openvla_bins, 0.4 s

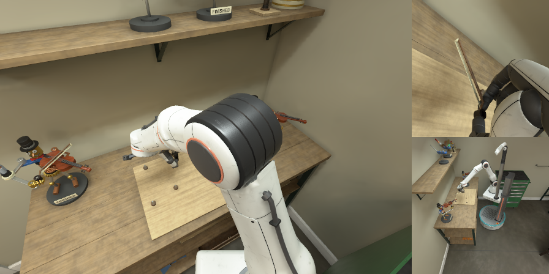R -129 104 858, 34 68 65, -4 -69 73, 4, tips 24 47 155, 26 82 157, 9 64 89, -14 61 80, -31 59 72. Base. Head 0 45. Camera 803, 0 -71 -71

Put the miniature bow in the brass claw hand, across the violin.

203 80 103 129 165 173 0 129 131 126 129 125 126 128 128 128 128 128 128 128 128 128 128 128 128 128 128
